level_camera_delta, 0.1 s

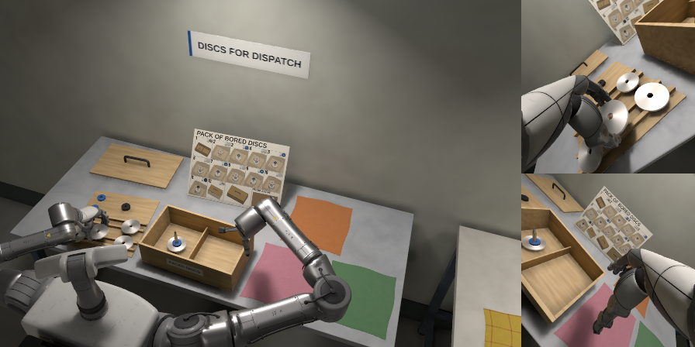R -23 1306 1075, 0 100 0, 3 0 100, 104, tips 9 -10 133, 25 112 135, 6 113 135, -11 113 131. L -609 1463 1234, 1 100 4, -40 4 -92, 68, tips 12 -8 134, 26 -93 136, 7 -93 135, -11 -47 60. Base. Camera 1539, 1 68 73, 100 -2 0

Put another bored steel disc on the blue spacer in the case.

R500500500 L525473498500500500485t500485499i499508500m500508499r500501500 B500500500
